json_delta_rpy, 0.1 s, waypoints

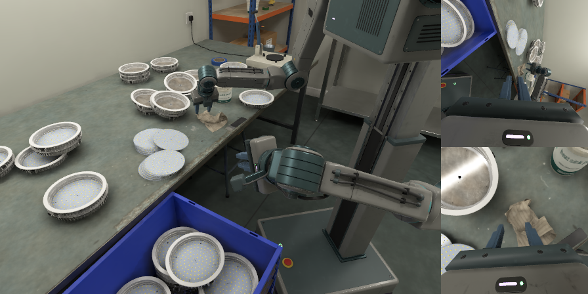R 485 -432 820, 7 -42 -91, -99 -17 0, 46. L 463 171 1003, 24 -83 -51, 10 -50 86, 12. Camera 607 657 1412, -15 -79 -59, -98 19 -1

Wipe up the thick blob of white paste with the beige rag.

{"right": {"position": {"x": 2.4, "y": -3.4, "z": -0.5}, "rotation": {"roll": 1.5, "pitch": 0.0, "yaw": -1.5}, "grip": 0.23}, "left": {"position": {"x": -0.2, "y": 0.4, "z": 0.1}, "rotation": {"roll": -0.4, "pitch": 0.2, "yaw": 0.4}}}
